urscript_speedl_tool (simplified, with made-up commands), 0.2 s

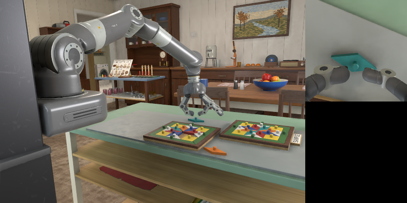R 214 312 1172, 6 100 -2, 96 -6 -29, 18, tips 0 -22 158, 30 125 157, 0 20 160, -30 124 157. Base. Camera 357, -1 19 98, 100 4 0

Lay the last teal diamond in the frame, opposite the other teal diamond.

speedl(in_tool([0.002, 0.001, 0.057, 0.01, 0.03, 0.05]), a=5)
rq_move(243)
set_thumb([0.000, 0.031, 0.000])
set_index([0.000, 0.000, 0.000])
set_middle([0.000, -0.026, 0.000])
set_ring([0.000, 0.000, 0.000])
set_base([0.000, 0.000, 0.00])
